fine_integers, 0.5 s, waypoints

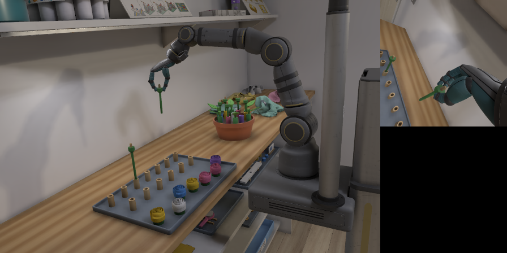R 543 102 322, 9 4 -99, 89 45 10, 15, tips 13 24 104, 20 52 105, 5 52 105. Base. Camera -167 1029 524, 51 -81 -30, -85 -51 -8
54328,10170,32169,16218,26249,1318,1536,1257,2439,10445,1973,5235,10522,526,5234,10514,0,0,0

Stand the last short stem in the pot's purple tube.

49107,-9977,29740,17922,25069,1185,80,1354,3677,10073,1872,4674,10399,499,4752,10311,-2,10,3
